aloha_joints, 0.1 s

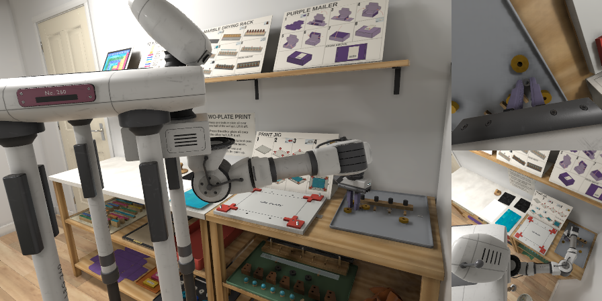R joints 12 98 -105 78 -79 77 31, 784 261 816, 0 0 -100, -54 84 0, 15. Torso joints 592. Base. Camera 238 -739 1326, 5 97 -23, 99 -7 -7
[0.207, 1.704, -1.830, 1.357, -1.381, 1.350, 0.543, 0.13, 0.592, 0.000, 0.000, 0.000]

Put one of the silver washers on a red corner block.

[0.208, 1.719, -1.820, 1.365, -1.370, 1.363, 0.548, 0.12, 0.593, 0.000, 0.000, 0.000]
